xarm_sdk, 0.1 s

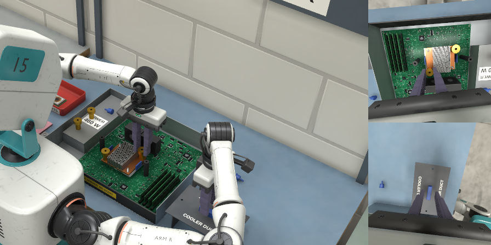R 378 -356 81, 0 0 -100, -100 -3 0, 35. L 455 -67 54, 0 0 -100, -10 100 0, 23. Base. Camera -529 -819 1265, 64 40 -66, 58 -81 7
right.set_servo_cartesian([377.8, -356.4, 80.7, 180.0, -0.2, -88.4])
right.set_gripper_position(229)
left.set_servo_cartesian([455.3, -67.5, 53.9, -180.0, 0.1, -174.3])
left.set_gripper_position(154)
base.move(0.0, 0.0, 0.0)

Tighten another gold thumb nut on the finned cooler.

right.set_servo_cartesian([377.8, -356.5, 80.7, 180.0, -0.2, -88.4])
left.set_servo_cartesian([455.3, -67.5, 54.0, -180.0, 0.1, -200.3])
left.set_gripper_position(1)
base.move(0.1, -0.1, 0.0)
